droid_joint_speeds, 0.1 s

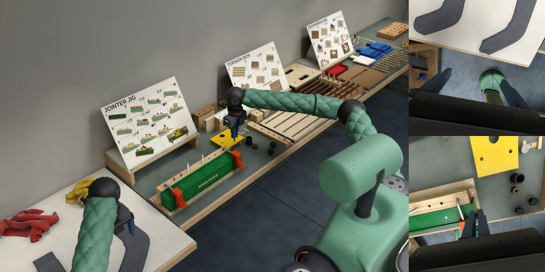R joints 87 53 -82 94 88 -95 41, 838 -352 155, 1 0 -100, 0 -100 0, 6. L joints 102 78 -85 121 101 -103 45, 599 450 273, 0 0 -100, 0 -100 0, 110. Torso joints 631. Base. Camera -220 821 1264, 60 -56 -58, -69 -72 -3

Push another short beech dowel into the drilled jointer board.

[-0.02, -0.39, 0.01, -0.10, -0.02, 0.00, 0.29, 1.00, -0.01, 0.00, 0.00, 0.01, -0.01, 0.01, 0.00, 0.00, 0.006, 0.000, 0.000, 0.00]
